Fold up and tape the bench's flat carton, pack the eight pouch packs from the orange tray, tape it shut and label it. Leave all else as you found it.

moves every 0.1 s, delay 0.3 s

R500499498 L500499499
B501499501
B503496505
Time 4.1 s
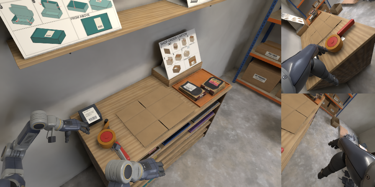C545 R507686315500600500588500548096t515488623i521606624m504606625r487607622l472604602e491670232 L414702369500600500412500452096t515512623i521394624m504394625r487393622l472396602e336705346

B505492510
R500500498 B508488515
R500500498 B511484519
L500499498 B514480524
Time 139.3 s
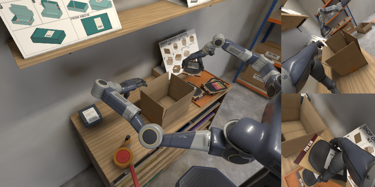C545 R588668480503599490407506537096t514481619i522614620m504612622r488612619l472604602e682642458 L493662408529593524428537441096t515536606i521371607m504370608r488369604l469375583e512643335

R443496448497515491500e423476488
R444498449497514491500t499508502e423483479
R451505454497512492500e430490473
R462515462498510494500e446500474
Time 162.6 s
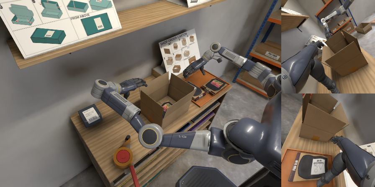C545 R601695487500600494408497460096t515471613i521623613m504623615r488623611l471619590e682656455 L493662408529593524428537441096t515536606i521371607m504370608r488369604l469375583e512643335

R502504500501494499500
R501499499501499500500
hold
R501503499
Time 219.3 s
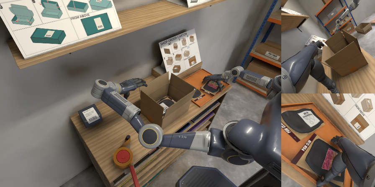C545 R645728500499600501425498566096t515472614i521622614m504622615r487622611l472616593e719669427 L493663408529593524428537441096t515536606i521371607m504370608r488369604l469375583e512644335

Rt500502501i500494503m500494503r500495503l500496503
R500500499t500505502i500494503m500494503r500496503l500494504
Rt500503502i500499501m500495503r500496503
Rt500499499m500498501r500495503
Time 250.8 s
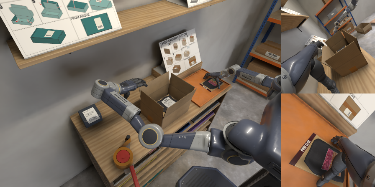C545 R650730514500600501444499583096t515473614i521622613m504623615r487623611l471619590e716667432 L493663408529593523428537441096t515536606i521371607m504370608r488369604l469375583e512644335

hold
hold
hold
R497507503
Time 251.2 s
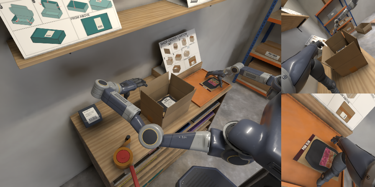C545 R652724511499600502444498583096t515472614i521622613m504623615r487623611l471619590e719664430 L494662408529593524428537441096t515536606i521371607m504370608r488369604l469375583e512644335

R495515505500499500500
R496516504
R499513501
R501507499
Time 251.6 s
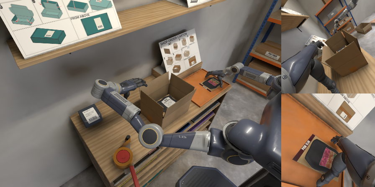C545 R651726512499600502444498583096t515471614i521622613m504623615r487623611l471619590e718665431 L493662408529593523428537441096t515536606i521371607m504370608r488369604l469375583e512644335

hold
hold
hold
Rt500504502i500496503m500495503r500496503l501497503
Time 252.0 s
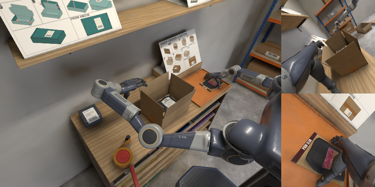C545 R650731513499600502443498582096t515471613i521622613m504623615r487623611l471619590e716668432 L493662408529593523428537441096t515536606i521371607m504370608r488369604l469375583e512644335

Rt500505503i500495504m500494504l501496504
Rr500496504l500496504
Ri500495504m500493504r500496503l500495504
Ri500494504m500492504r500495503l500495504
Rt500504502i500493504m500492504r500494504l500495504
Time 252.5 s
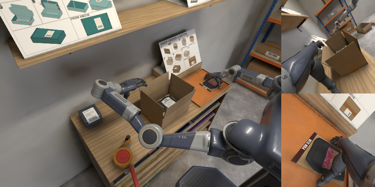C545 R650731513499600502443498582096t515472614i521619616m504623616r487620613l472617593e716668432 L493662408529593524428537441096t515536606i521371607m504370608r488369604l469375583e512644335

Rt500505503i500492505m500492504r500495503l500495504
R501502498t500505503i500492504m500492504r500495503
Rt500506503i500497501m500491504r500494503l500493504
Rt500504502m500491504r500495502l500494504
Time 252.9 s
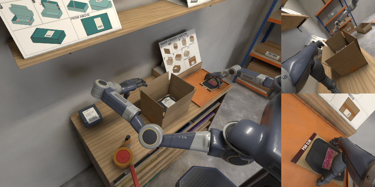C545 R650731513499600502443497582096t515475616i521614620m504620619r487614618l472610598e716668432 L493663408529593524428537441096t515536606i521371607m504370608r488369604l469375583e512644335

R502502498t500501500m500490504r500499500l500497502
hold
Rm500489504l500499501
Rm500489504l500497502
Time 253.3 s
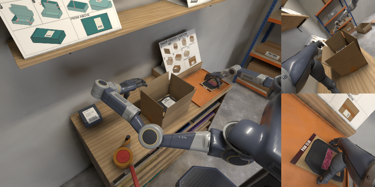C545 R650730513499600503443497582096t515477617i521612621m504618621r487609621l472603603e716668432 L493662408529593524428537441096t515536606i521371607m504370608r488369604l469375583e512644335

R502502498m500489503r501500500
Rm500488503l500497502
Rl500496502
R502502497l500496502
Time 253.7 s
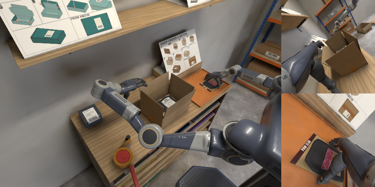C545 R650730513499600503443497582096t516477617i521612621m504617622r487610620l472601604e716668431 L493663408529593524428537441096t515536606i521371607m504370608r488369604l469375583e512644335

R502501497r500499500
Rl500496502
Rl500496502
Rt500503501i500497501m500495501r499500500l500509495
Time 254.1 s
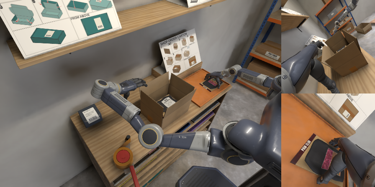C545 R650730513499600503443497582096t516477617i521612621m504615623r488610620l472595607e716668431 L493662408529593524428537441096t515536606i521371607m504370608r488369604l469375583e512644335

Rt500508503i500495502m500493501
Rt500512505i500492503m500491502r500499500
R501502498t499510504r501497501
Ri500490504m500491502
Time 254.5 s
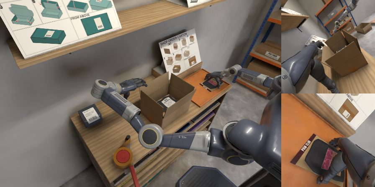C545 R650730513499600503443497582096t516479618i521612621m504614623r487611619l473598606e716668431 L493662408529593524428537441096t515536606i521371607m504370608r488369604l469375583e512644335

Rt499507502
Ri499488504
hold
hold
R501501498i500489504r500495502
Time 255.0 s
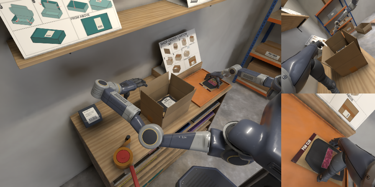C545 R650730513499600503443497582096t516481620i521613621m504613623r488612619l473600605e716667432 L493662408529593524428537441096t515536606i521371607m504370608r488369604l469375583e512644335

R501496498t498506501
R501476498
R501456498e508479504
R501465498
Rt497507502m500495501r501495502
hold
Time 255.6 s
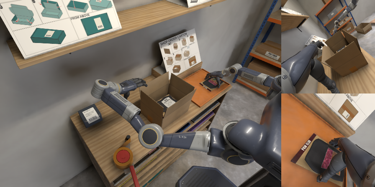C545 R650723513499600502443498582096t516480619i521612621m504611623r487611620l473600605e718663432 L493663408529593523428537441096t515536606i521371607m504370608r488369604l469375583e512644335

hold
hold
Rt498507502r501494502
R492484493500500501500
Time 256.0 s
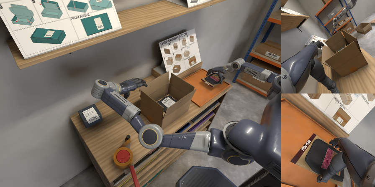C545 R650717512499600502443498582096t516480619i521612621m504611624r488610620l473600605e719661432 L493662408529593524428537441096t515536606i521371607m504370608r488369604l469375583e512644335

R476458484498499502500
R465441477497498502500e496471517
R460438475496498502500e492466521
R456443474496498502500e486468523
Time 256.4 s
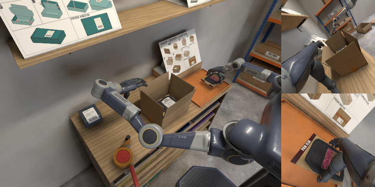C545 R648712511498600501443498582096t516480619i521611621m504611624r488610621l473600605e719658434 L494662408529593523428537441096t515536606i521371607m504370608r488369604l469375583e512644335

R450449474497498501500e478471526
R445456473497498501500e469474529
R439462473e461473530
R436467472498499500500e452473530
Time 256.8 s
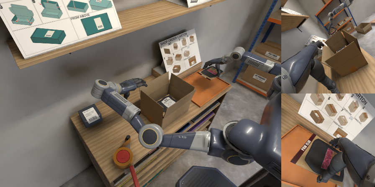C545 R632690501496600496441500581096t516480619i521611621m504611624r488610621l473600604e716648440 L493662408529593524428537441096t515536606i521371607m504370608r488369604l469375583e512644335

R436469471498498500500e446475526
R437474467499498499500e442476521
R439481461499499498500e441477515
R441486455499499497500e437482510
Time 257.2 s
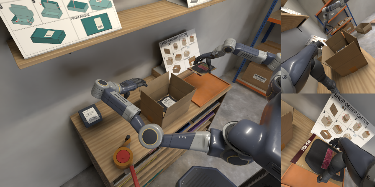C545 R602671488496600492439503579096t516480619i521611621m504611624r488610621l473600604e694633455 L493662408529593524428537441096t515536606i521371607m504370608r488369604l469375583e512643335

R442491450499499496500e433484504
R443495447499499496500e430484497
R443496447499499496500e430488490
R446498449500499496500t498506502i499489503m501495501e430492483
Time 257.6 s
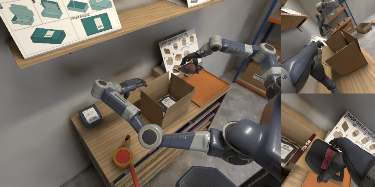C545 R579664473499600491438507578096t516480619i521611621m504611624r488610621l473600604e674626459 L493663408529593523428537441096t515536606i521371607m504370608r488369604l469375583e512644335

R452504454500499497500e437497479
R463517464499499498500e453506482
R478536477499499498500e470517489
R491551489e486525497
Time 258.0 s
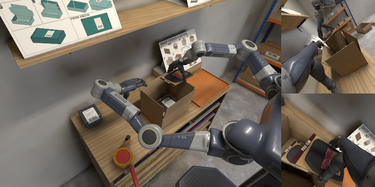C545 R554662450506599490438512577096t516479619i521611621m504610624r488610621l473601604e644620455 L493663408529593524428537441096t515536606i521371607m504370608r488369604l469375583e512644335

R498560497e494531501
R501562499e499531502
R502562498e499532500 Le501500503
R502552499e499528499
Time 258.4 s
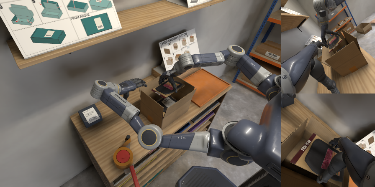C545 R542677439510599489437515577096t515479619i521610621m505610624r488609621l473601604e630625450 L493663407529593524428537441096t515536606i521371607m504370608r488369604l469375583e512644335

R502535499e498520498
R502519500e500511499
R502507500
hold
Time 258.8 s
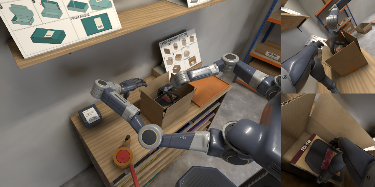C545 R542703439510599489437515576096t515479619i521610621m505610624r488609621l473601604e629638450 L493662408529593524428537441096t515536606i521371607m504370608r488369604l469375583e512644335

hold
hold
hold
R503499500
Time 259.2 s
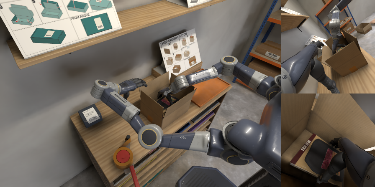C545 R542708439509599489437514576096t515479619i521610621m505610624r488609621l473601604e629641450 L493663408529593524428537441096t515536606i521371607m504370608r488369604l469375583e512644335

hold
hold
Rt499507502m499496501
hold
Rt497506502i500493503m500497501r500496501
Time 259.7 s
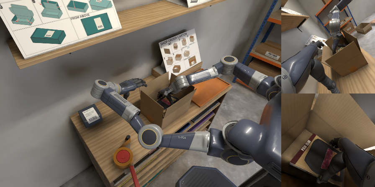C545 R542708439509599489437514576096t516479619i521610621m504610624r488609621l473602604e629641450 L493663408529593524428537441096t515536606i521371607m504370608r488369604l469375583e512644335

R502500500t499502501i500498501m500499500r500499500l500501500
Rt500499499i500500499m501501499r500501500
Rt500498498i500502498m501502498r500502499l500501499
R501499500t499497498i500503498m500503498r500503498l500502499
R501495500t500496498i500504498m500504498r500504497l500504498
R501488499t497493495i500509494m500511492r500511492l500512491
R501475500t497496497l499515488
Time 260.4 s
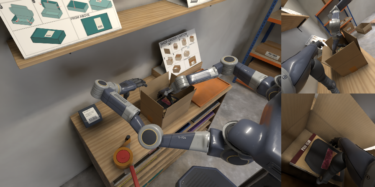C545 R543708439509599489437514576096t516476617i521613620m505612622r488611620l473602603e629641450 L493663408529593524428537441096t515536606i521371607m504370608r488369604l469375583e512644335

R501461500t500498498r500507494e500480502
R502444500r500503498e499472500
R502430500t502500500e501467499
R503428502500499500500m499500500e503466498
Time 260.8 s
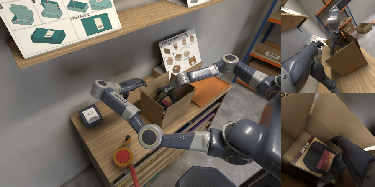C545 R542700439509599489437514576096t513470613i521621614m505622615r488622612l472616594e629639451 L493663408529593524428537441096t515536606i521371607m504370608r488369604l469375583e512644335

R507436504500496501500e506471499
R520455513500489502500e526485510
R534477523501481504500e548500520
R543495531501475506500e564514523
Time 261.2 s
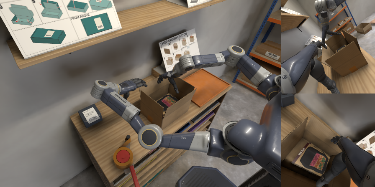C545 R543672439509599489436514576096t515470613i521622614m504623614r488624611l471619590e630625451 L493663407529593524428537441096t515536606i521371607m504370608r488369604l469375583e512644335

R547504533501472506500e567525518
R548510532501471506500e566534511
R546514530501471507500e559539503
R543519529501471507500e550541497
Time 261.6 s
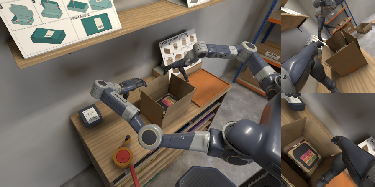C545 R557663450505600493415508553096t515470613i521622614m504623614r488624611l471619590e649623458 L493663408529593524428537441096t515536606i521371607m504370608r488369604l469375583e512644335

R542523529502471507500 L505500502
R541526529502471507500 L523499519e502506503
R541528528502470506500 L543499537e505513507
R541529528502470506500 L556500547e507515514
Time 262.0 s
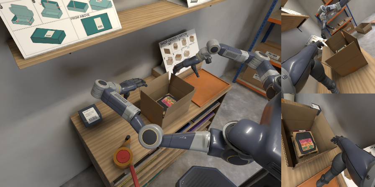C545 R578672465496600495400496506096t515470613i521622614m504623614r488624611l471619590e681644459 L494662408529593524428537441096t515536606i521371607m504370608r488369604l469375583e512645335

R537527525502473506500 L556500548500499500500e508512520
R523516515501483504500 L536499530e506507516
R508505504 L513499509e502501505
Le500499501
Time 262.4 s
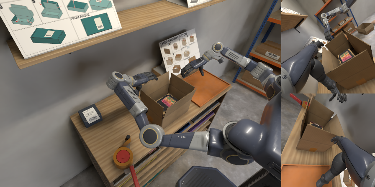C545 R593683476489599494406487469096t515470613i521622614m504623614r488624611l471619590e687655455 L512662424529593523428537441096t515536606i521371607m504370608r488369604l469375583e514649338

hold
hold
hold
R500500500 L501500500
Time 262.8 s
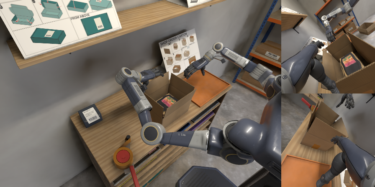C545 R597685479487599493410485459096t515470613i521622614m504623614r488624611l471619590e687658454 L518662430529593523429537441096t515536606i521371607m504370608r488369604l469375583e515650341

R500500500
L500500499
hold
hold
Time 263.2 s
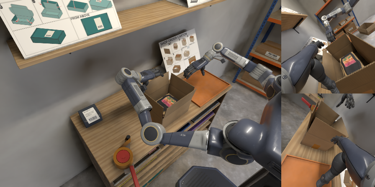C545 R597686479487599493410486459096t515470613i521622614m504623614r488624611l471619590e687657454 L518663430529593524429537441096t515536606i521371607m504370608r488369604l469375583e515650341

hold
Rt505503502i500502499
Rt532523507i501507496m500505500r500501499
Rt557554500i504514490m501515498r498507497l498501499
Rt558581481i505514490m501521494r497514493l494501498
Rt526593462i504511490m501522489r496514491l491501498
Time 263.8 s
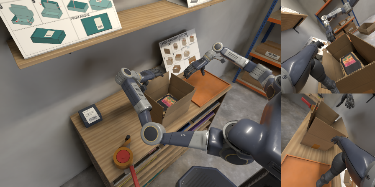C545 R597686479487599493410486459096t517471614i521623613m504623614r488624611l471619590e687657454 L518663430529593524429537441096t515536606i521371607m504370608r488369604l469375583e515650341

Rt486580462i502508492m500513491r497512491l491503495
Rt475548476m500506495r498507494
Rt479519493m500502498
Rt489506499r499501499
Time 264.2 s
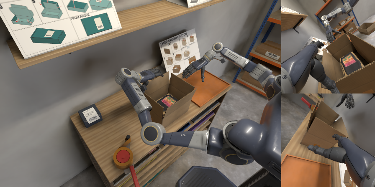C545 R597686479487599493410486459060t585570590i526640601m505650605r484639603l464619591e687657454 L518663430529593524429537441096t515536606i521371607m504370608r488369604l469375583e515650341

R499503497t493503500 L501507499t500494506i500508507m500508507r500508507l502506507
R497508495501500500500 L501522499501501500500t500488510i500512510m500512510r500512510l502509510
R496512493 L501533499i500510509m500512510r499512509l502508509
R496513492 L501536500500501500500t500492506i500504504m500505504r500505504l501503503
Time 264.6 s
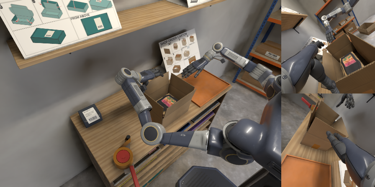C545 R597686479487599493410486459032t560602575i527644597m504654602r482644598l461620588e687657454 L518663430529593524429537441096t515536606i521371607m504370608r488369604l469375583e515650341

R494509491 L505526503i500502502m500502501r500504503l500504504
R489501489 L513509508t500498501i500505502m500503501l500503503
R486496487501500499500 L517498511t500505496i500503502e502499507
R485495486502500497500 L518497512t500502498e502498508
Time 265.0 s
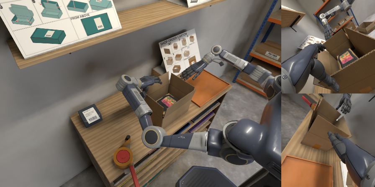C545 R595691476488599494410486459030t556603575i527644597m504654602r482645598l460620588e686661453 L518677430529593523428537442096t515523617i521382617m504382619r488382615l472384593e517658341

R484496485502500496500 L517499511t500497501i500504502r500505503l500505504e503500508
R484499485502500496500 L517502512e505503509
R484503486502500496500 L518505512t500495502i500504501m500502501r500505503l500505503e505503510
R485505487502500495500 L518508512500500500500t500501500i500497499m500500501r500496498l500496497e505503509
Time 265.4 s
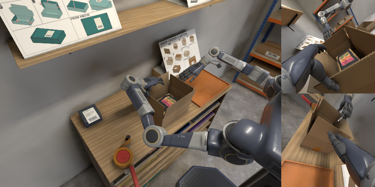C545 R590690472490599495409489459029t556603575i527644597m504653603r482645598l460620588e684660454 L524677435529593523428537442096t515526615i521385619m504385620r488384616l472387596e518659343

R488507489503500493500 L517512512499500502500t502499501i500496498m500499500
R492510492503500493500m499503497 L516516511497500504500t502498501
R496513495503500494500m499503496 L514520509495500506500t501496501
R499515498503499494500m499501498 L513524508493500508500t500496501
